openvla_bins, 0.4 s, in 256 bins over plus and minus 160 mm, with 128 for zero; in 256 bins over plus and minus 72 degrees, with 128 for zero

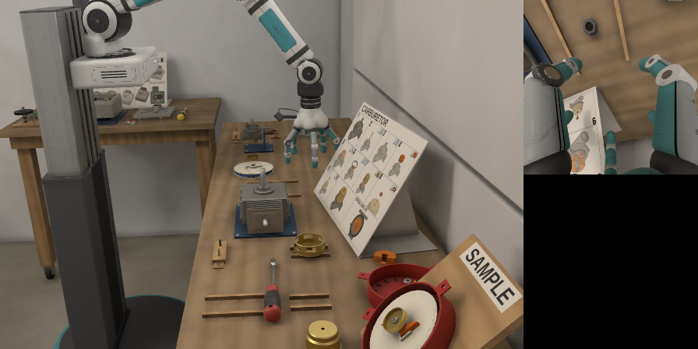R 149 -57 1628, 4 94 34, 94 -16 32, 135, tips 0 -75 147, 72 -24 147, 44 61 147, -44 61 147, -72 -23 147. Base. Camera 1446, -4 -94 -34

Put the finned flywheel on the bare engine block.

128 128 128 128 128 128 217 128 128 128 128 128 128 128 128 128 128 128 128 128 128 128 128 119 128
